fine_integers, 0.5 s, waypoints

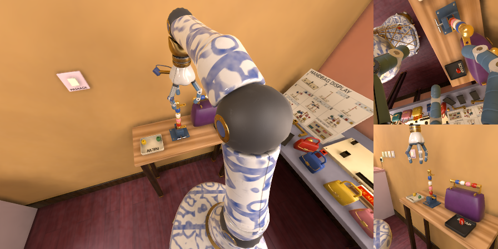R 458 161 324, 2 1 -100, 79 -61 1, 88, tips 0 -52 146, 45 26 147, -45 26 146. Camera 17 150 675, 66 -1 -75, -1 -100 0
45839,16109,32404,28196,13802,251,8802,0,-5235,14643,4515,2561,14656,-4476,2602,14618

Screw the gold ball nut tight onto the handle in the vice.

45384,15944,32530,28242,13818,139,8834,0,-5195,14648,4543,2589,14657,-4505,2626,14618
